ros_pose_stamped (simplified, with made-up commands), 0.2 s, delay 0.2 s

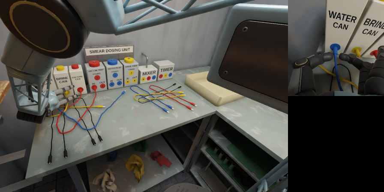R 937 336 847, 87 -32 -37, -29 -95 14, 16, tips 0 -21 158, 30 123 158, 0 19 160, -30 123 158. Camera 118 391 1332, 59 -58 -56, -67 -74 7
pose: {position: {x: 0.9367, y: 0.3361, z: 0.8466}, orientation: {x: 0.823, y: -0.082, z: 0.544, w: 0.140}}
gripper: {position: 0.0163}
thumb: {thumb_x: 0.0000, thumb_y: -0.0207, thumb_z: 0.1578}
index: {index_x: 0.0303, index_y: 0.1234, index_z: 0.1578}
middle: {middle_x: 0.0000, middle_y: 0.0189, middle_z: 0.1598}
ring: {ring_x: -0.0303, ring_y: 0.1233, ring_z: 0.1583}

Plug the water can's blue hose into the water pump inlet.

pose: {position: {x: 0.9109, y: 0.3253, z: 0.8747}, orientation: {x: 0.803, y: -0.102, z: 0.564, w: 0.161}}
gripper: {position: 0.0181}
thumb: {thumb_x: 0.0000, thumb_y: -0.0216, thumb_z: 0.1578}
index: {index_x: 0.0303, index_y: 0.1243, index_z: 0.1570}
middle: {middle_x: 0.0000, middle_y: 0.0204, middle_z: 0.1600}
ring: {ring_x: -0.0303, ring_y: 0.1255, ring_z: 0.1560}
